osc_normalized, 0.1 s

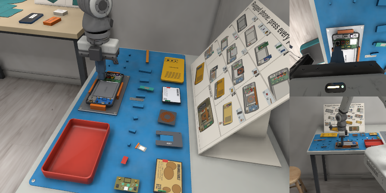R 479 248 38, 0 0 -100, 95 -30 0, 0. Camera 502 -311 407, 17 75 -64, 98 -18 5

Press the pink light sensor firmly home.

[0.003, -0.002, 0.002, 0.000, 0.001, -0.007, 1.00]
